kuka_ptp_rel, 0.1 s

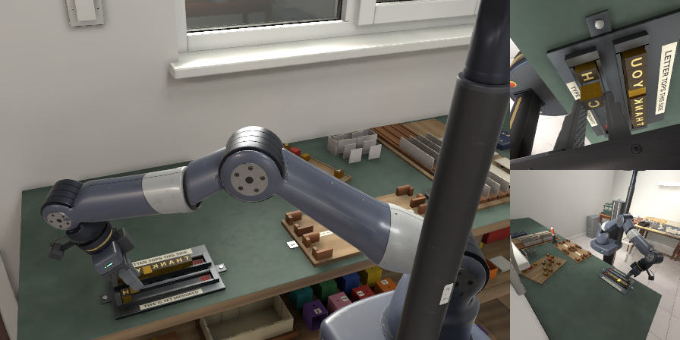R joints -63 68 34 -11 99 152, 357 488 61, 1 -41 -91, 100 2 0, 23. Torso joints 410. Base. Camera -387 527 728, 80 -32 -50, -36 -93 1

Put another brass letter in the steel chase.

PTP_REL {A1 0.03, A2 0.09, A3 0.35, A4 0.00, A5 -0.44, A6 0.06}
GRIP(0.0)
